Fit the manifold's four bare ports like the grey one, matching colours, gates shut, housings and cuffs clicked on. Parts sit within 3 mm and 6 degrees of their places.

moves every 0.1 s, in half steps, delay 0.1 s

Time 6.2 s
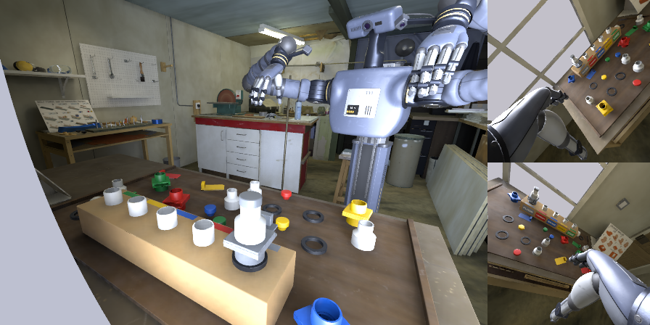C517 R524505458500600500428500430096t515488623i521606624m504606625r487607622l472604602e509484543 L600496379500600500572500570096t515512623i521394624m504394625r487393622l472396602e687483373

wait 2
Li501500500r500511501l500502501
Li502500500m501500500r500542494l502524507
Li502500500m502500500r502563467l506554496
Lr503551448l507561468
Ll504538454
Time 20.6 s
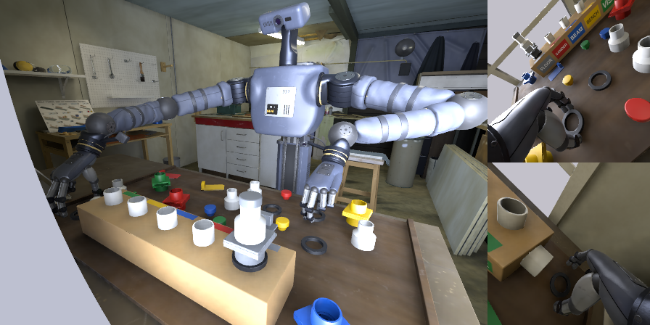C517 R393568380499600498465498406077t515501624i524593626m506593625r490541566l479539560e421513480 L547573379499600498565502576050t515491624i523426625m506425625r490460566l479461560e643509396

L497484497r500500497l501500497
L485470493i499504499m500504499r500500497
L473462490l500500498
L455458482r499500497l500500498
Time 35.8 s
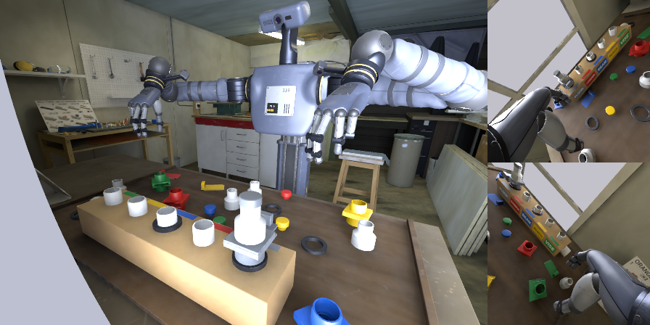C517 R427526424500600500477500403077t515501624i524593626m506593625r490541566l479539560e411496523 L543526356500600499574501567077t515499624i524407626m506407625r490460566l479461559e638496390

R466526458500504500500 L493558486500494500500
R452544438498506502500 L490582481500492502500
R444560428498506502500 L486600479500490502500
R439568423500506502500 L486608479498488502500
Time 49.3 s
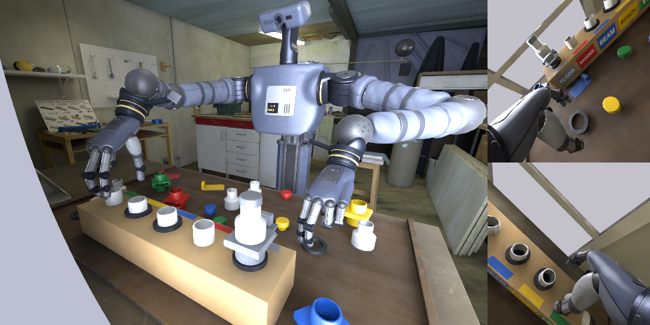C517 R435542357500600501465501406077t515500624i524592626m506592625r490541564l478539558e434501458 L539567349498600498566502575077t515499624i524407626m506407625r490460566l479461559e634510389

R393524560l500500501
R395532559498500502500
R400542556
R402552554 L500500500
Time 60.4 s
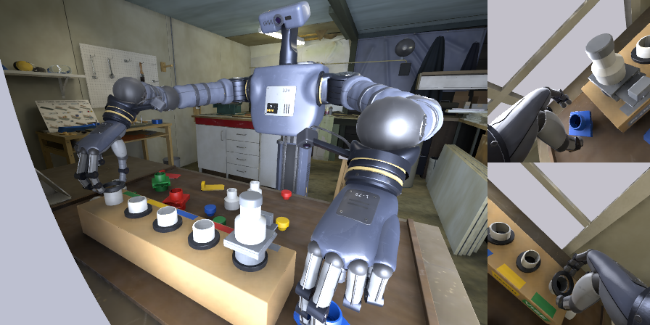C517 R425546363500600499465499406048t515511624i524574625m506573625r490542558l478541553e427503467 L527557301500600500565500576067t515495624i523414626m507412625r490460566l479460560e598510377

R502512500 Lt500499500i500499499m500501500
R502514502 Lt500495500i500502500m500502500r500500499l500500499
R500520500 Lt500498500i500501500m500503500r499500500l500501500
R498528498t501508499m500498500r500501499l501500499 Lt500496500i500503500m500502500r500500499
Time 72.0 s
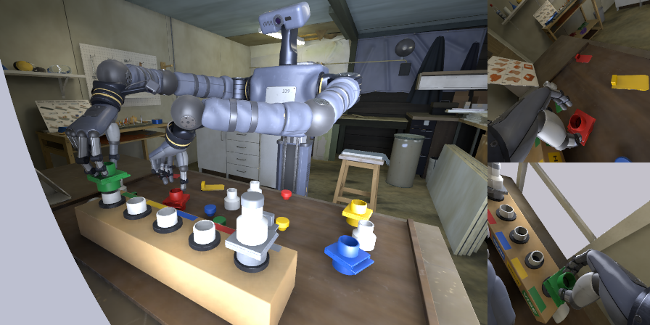C517 R426537363501600500492500400027t515525624i524566625m506567625r490543555l478541551e426488467 L454557390500600501576501435057t515489625i524418625m506417625r490460566l479461559e546513391

hold
hold
R500500500498500498500
R502504498497502495500
R502508498
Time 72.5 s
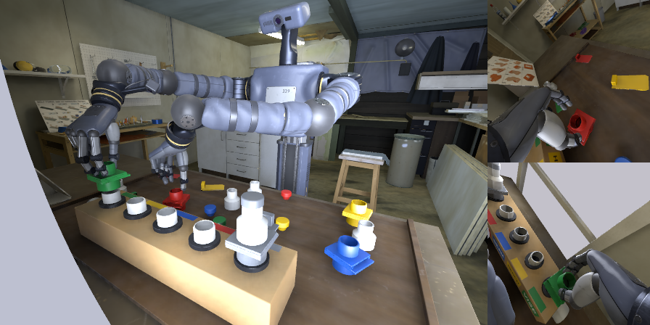C517 R426537362501600499492499400027t515525624i524566625m506567625r490543555l478541551e426488467 L454556389500600501576501435057t515489625i524418625m506417625r490460566l479461559e546512391

R502510500500502498500
R500512500
R500512500
R500512500
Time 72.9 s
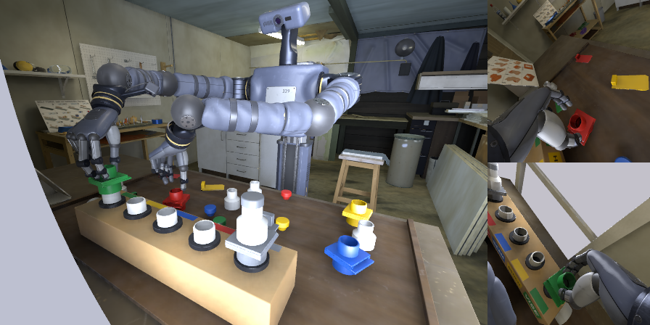C517 R426539362503600499491499400027t515525624i524566625m506567625r490543555l478541551e426490467 L454557390500600501576501435057t515489625i524418625m506417625r490460566l479461559e546512391

R500510500
R500510500
R502510500
R502510500
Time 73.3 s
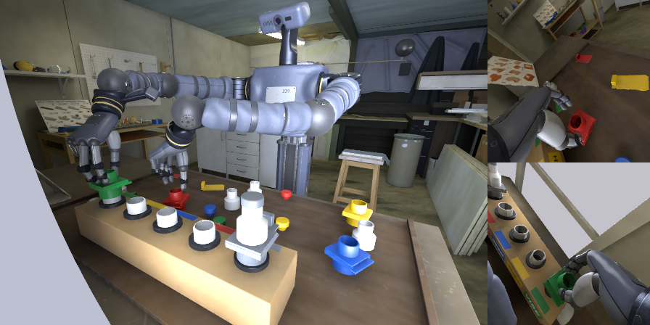C517 R426541362503600499491499400027t515525624i524566625m506567625r490543555l478541551e426491467 L454557390500600501576501435057t515489625i524418625m506417625r490460566l479461559e546512391

R500510500
R500508502
hold
hold
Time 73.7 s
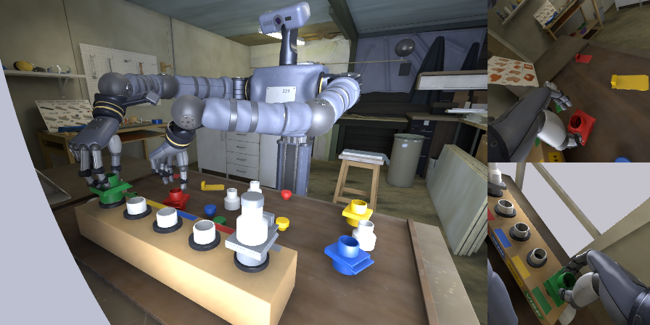C517 R426544362503600499491499400027t515525624i524566625m506567625r490543555l478541551e426492467 L454557389500600501576501435057t515489625i524418625m506417625r490460566l479461559e546512391

R500500500
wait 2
R502510500
R502522500
R500530502m500484494
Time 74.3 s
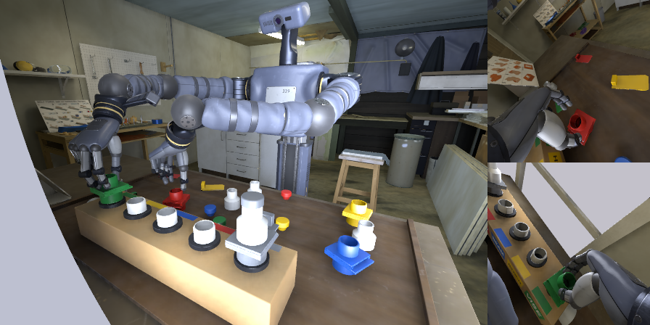C517 R426544362503600499491499400027t516525624i524566625m506567625r490543555l478541551e426492467 L454557390500600501576501435057t515489625i524418625m506417625r490460566l479461559e546512391

R500540500
R500550500
R498556500 L497504495500500500500
R498558502
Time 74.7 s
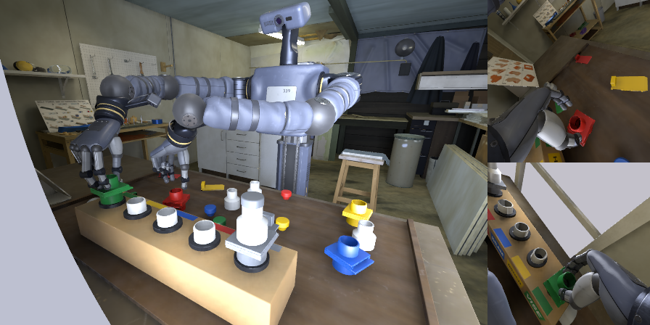C517 R426544362503600497491497400027t516525624i524566625m507567625r490543555l478541551e426493467 L454556390499600500576500435057t515489625i524418625m506417625r490460566l479461559e546512391

R500556502
R498542502
R498526502
R500512502
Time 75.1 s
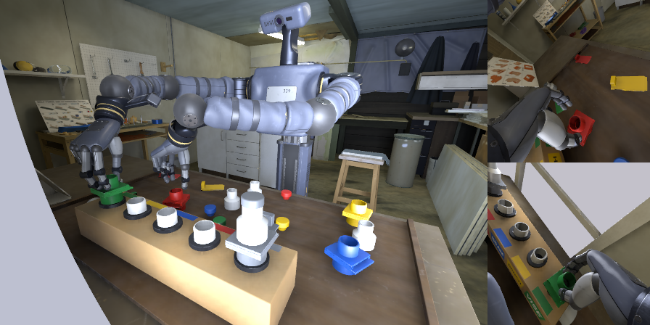C517 R426544362503600498491498400027t516525624i524566625m507567625r490543555l478541551e427493466 L454556390499600500576500435057t515489625i524418625m506417625r490460566l479461559e546513391

R500502502
R500498502
hold
hold
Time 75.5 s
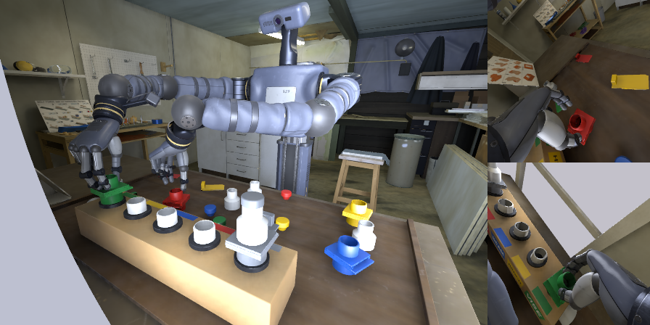C517 R426544362503600499491499400027t516525624i524566625m507567625r490543555l478541551e426492467 L454557389500600500576501435057t515489625i524418625m506417625r490460566l479461559e546513390

hold
Rt502526492i498487496m499487495 L500512500t500496500i500504500m500504500
Rt500509498i499496499m500495499 L502524500i500505500m500505500
Rt500499500i500501500m500501500 L502530500t500496500i500505500m500505500
R500496502t500498500i500502500m500502500 L500528500t500496500i500505500m500505500
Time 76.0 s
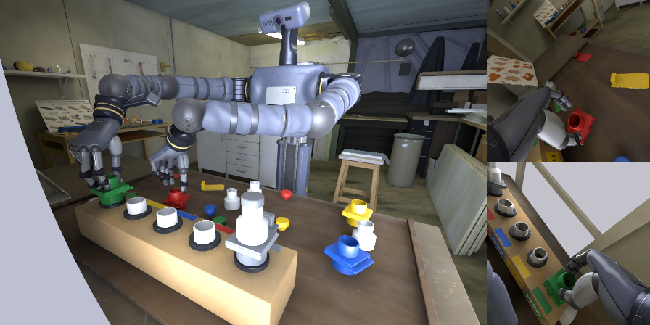C517 R426544362503600499491499400028t516524624i524567625m507568625r490543555l478541551e426492467 L454559389500600500576500435052t515487625i524421625m506420626r490460566l479461559e546514391

R500492502t500497500i500503500m500503500 L500522500t500496500i500505500m500505500
R500484500t500496500i500503500m500503500 L500516500t500496500i500505500m500505500
R502472500t500494500i500508500m500507500r500498504l500500503 L500508500t500496500i500505500m500505500
R502466500498500498500m500506500l500499503 Lt500495500i500505500m500505500
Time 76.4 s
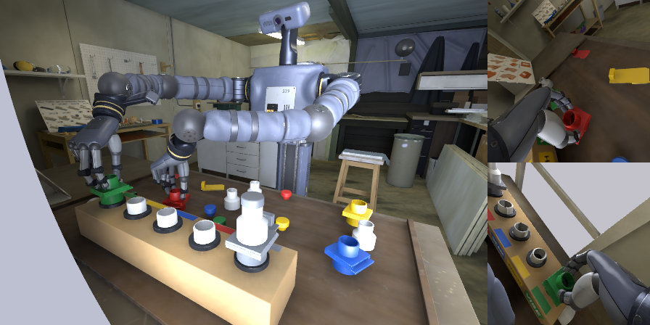C517 R426543362503600499491499400034t516522624i524570626m507571625r490543555l478541551e426492467 L454564389500600500576501435042t515483625i524426625m506425626r490460566l479461559e546516392

R501464504499502496500i499504500r500498507l501498506 Lt500495500i500505500m500505500
R501466513498506489500t499499501r500500504l500499504 Lt500495500i500505500m500505500
R499472524498510479500r500500502l500500503 Lt500499500i500503500m500506500
R494480536496514471500r500500502l500500502 L500498500t500492498i499503499m500503498
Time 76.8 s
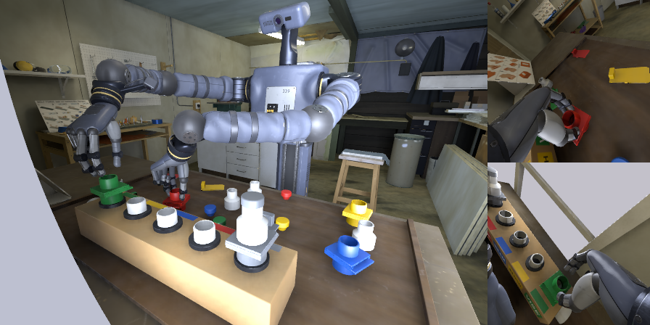C517 R426536363506600498490499401046t516516624i524577626m507577625r490541561l479540556e425489469 L454564389499600500576501435032t515478625i524431626m506431626r490460566l479461559e546516392

R489488549496520462500 L500488500500498500500t501478494i499509497m500508496r500500497l500499498
R489492561496526454500r500500502 L503476497500492500500t503465488i498515495m500513494l501500497
R489492571495528446500r500500502l500500501 L510466482500474500500t504465486i498517494m500516493r500500497l501499497e532480474
R492490576497532440500 L520460463500454500500t504465487i497517495m499518493r500500497l501499497e555480463
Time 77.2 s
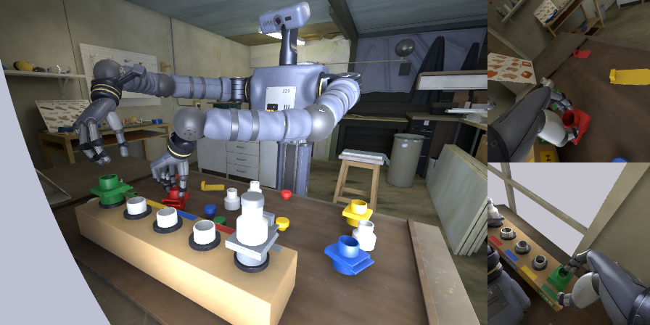C517 R426532373533594492474501403046t515516625i524577626m507577625r490541564l478540558e418491481 L454562389500600500577501437028t515476624i524433625m506432625r490459564l479461558e547516391

R499486578500534434500r500499501 L528454447500432500500t503473491i498514496m499515495r500500497
R508480575501536429500r500499501 L533450435500416500500r500500497l500500498
R515470573502536425500l501499501 L535448432500410500500t504469489i498516495m500516494r500500497l500500498
R519464572505536423500 L535450434500408500500t504466487i497518494m500518492l500500498
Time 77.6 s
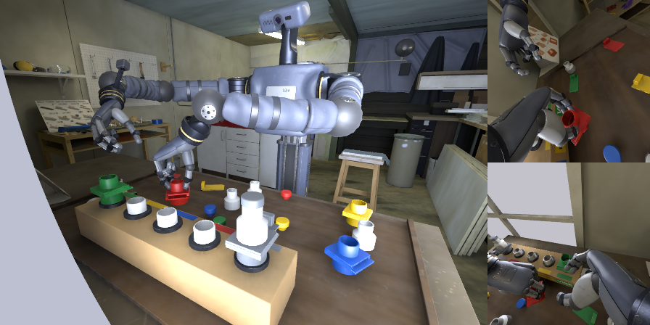C517 R426528389570568477454518413046t515516625i523577626m507577625r490540566l478540559e412496502 L460552378500600499598500479028t515475624i524433625m506432625r490459561l479460555e561510383

R524460567507538420500e498502592 L535454432502408500500r500499497l500499498
R526458561510536418500 L536456430502406500500l500499498
R527458555512534419500 L536460430500406500500
R524458548514532419500 L534462430500406500500r499499499l500499499
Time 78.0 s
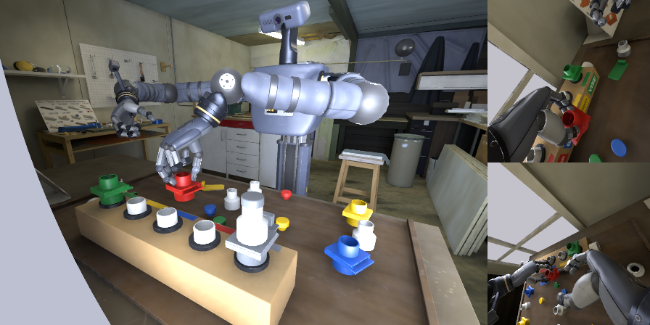C517 R431519401587528459450547427046t515516625i523577626m507577625r490540566l479539560e411498522 L466543365500600500593500538028t515475624i523433625m507432625r490459558l479459552e569502378

R518460539515530421500 L534466430500406498500e476466505
R514462532515528421500 L534468428500404498500e461462510
R505466522515526423500 L534472428500404498500e452468514
R499470512516522428500 L536476430500406498500
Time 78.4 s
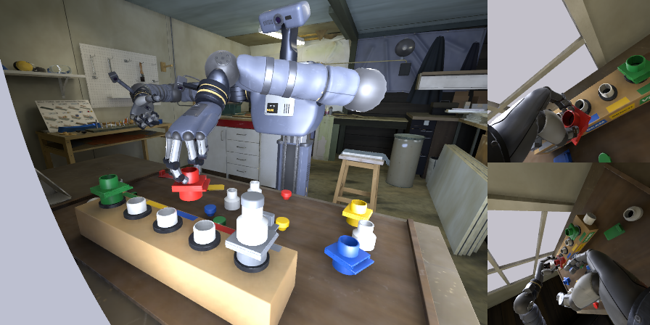C517 R436507411574478437477581445046t515516625i523577626m507577625r490540566l479539560e413497536 L475534348500600500538501592028t515475624i523433625m507433625r490458556l478458551e565495379

R494474501515518434500 L533488434500408498500
R490478492513516439500 L530500439500416498500
R484482490512516445500 L522516454500436498500
R483486492511512451500 L517526471500458500500
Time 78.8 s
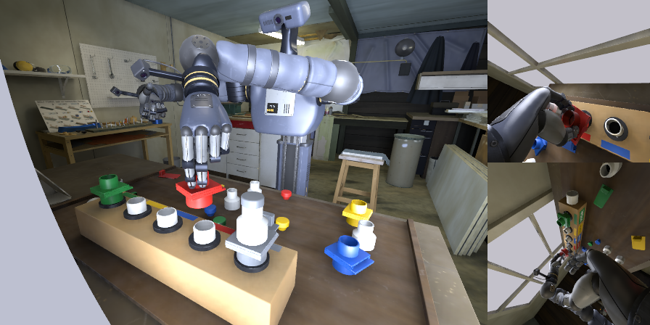C517 R434500412549457424509589455046t515516625i523577626m507577625r490540566l479539560e415497539 L482531334500600500479500598028t515475624i523433625m507433625r490458556l478458551e552492385

R487490495509510461500 L509526488500478500500
R491492496506508471500 L505518497t504469488i498515495m499516493r500499499
R496496499503504484500 L502510500500498498500t503475492i499512496m499513495
R498498500 Li499512497
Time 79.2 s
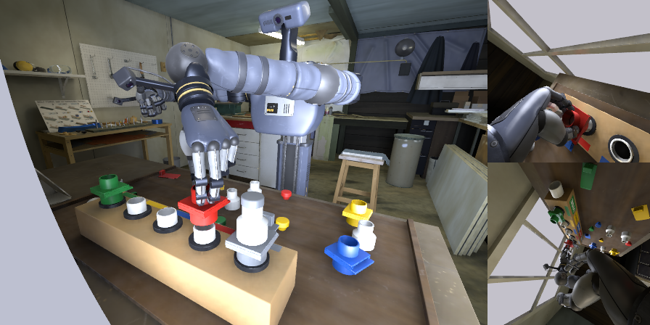C517 R429497410524450417537584460046t515516625i523577626m507577625r490540566l479539560e415497540 L485536329500600499454501589028t515475624i523433625m507432625r490458556l478458551e545493388

L498500502500500500500
hold
hold
hold
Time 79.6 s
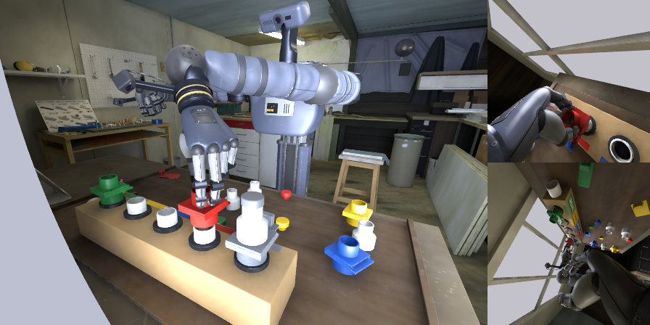C517 R429497410523450416539583461046t515516625i523577626m507577625r490540566l479539560e415497540 L485536329501600499453501588028t516475624i524433625m506432625r490457556l478458551e545493389

hold
R502500500
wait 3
L502502500498498500500
L500504500494494501500
L500508500491494502500
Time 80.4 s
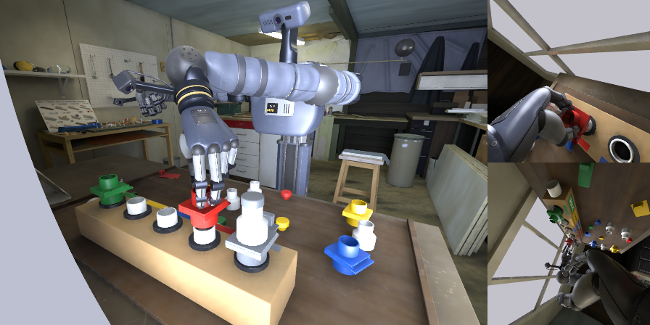C517 R429497410523450416538583461046t515516625i523577626m507577625r490540566l479539560e415497539 L485537329501600498452502588028t516475624i524433625m506432625r490457556l478458551e545493389

L500510500
L502512500
L500512500
L500512500
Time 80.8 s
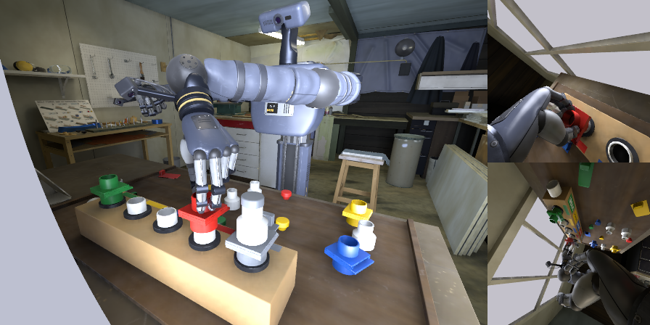C517 R429497409523450416538584461046t515516625i523577626m507577625r490540566l479539560e415497539 L485539329500600495451504587028t516475624i524433625m506432625r490457556l478458551e545495388

L500510500
L502510500
L502510500
L500510500
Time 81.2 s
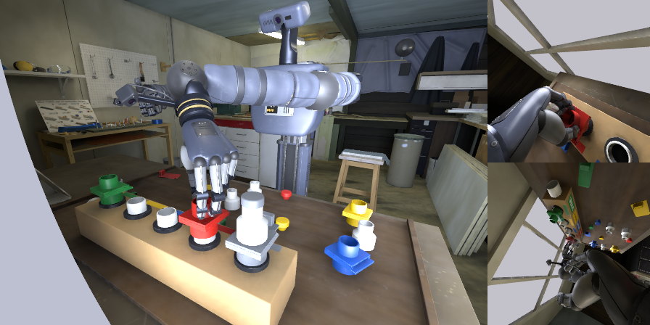C517 R429497410523450416538583461046t515516625i523577626m507577625r490540566l479539560e415497540 L485541329500600495451504587028t516475624i524433625m506432625r490457556l478458551e545496389

L500510500
L500508500
hold
hold
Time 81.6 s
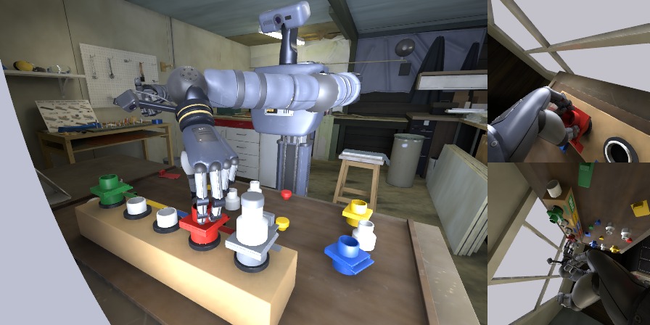C517 R429497410523450416538583461046t515516625i523577626m507577625r490540566l479539560e415497540 L485543329500600495451504587028t516475624i524433625m506432625r490457556l478458551e545498389

hold
L500510500500498500500
L500522500
L500528502
L500538500t503473491i497515495m499515494
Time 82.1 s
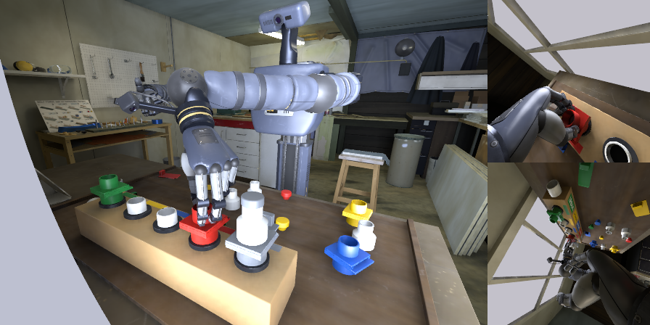C517 R429497410523450417538583460046t515516625i523577626m507577625r490540566l479539560e415497539 L485544329500600495450504586028t516475624i524433625m506432625r490457556l478458551e545498389

L500546498t502469489i497516495m499516494
L500552498t503465487i497517494m499517493
L500554498t503466487
L500552498
